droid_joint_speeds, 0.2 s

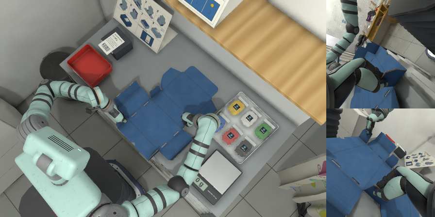R joints 64 25 -19 63 115 -118 -20, 580 -113 63, -9 0 -100, -2 100 1, 0, tips 13 31 104, 18 41 105, 2 42 104. L joints 35 50 -28 134 93 -90 0, 382 113 61, 26 1 -97, -2 100 0, 0, tips 13 -32 104, 18 -42 105, 5 -42 104. Torso joints 208. Base. Camera 257 -369 1511, 20 25 -95, 73 -68 -3

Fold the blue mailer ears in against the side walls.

[-0.01, 0.01, 0.00, 0.02, 0.01, 0.00, 0.01, 0.99, 0.000, 0.000, 0.000, 0.000, 0.000, 0.000, 0.000, 0.000, 0.000, 0.00, 0.00, 0.00, 0.00, 0.00, 0.00, 0.00, 1.00, 0.000, 0.000, 0.000, 0.000, 0.000, 0.000, 0.000, 0.000, 0.000, 0.000, 0.000, 0.000, 0.00]
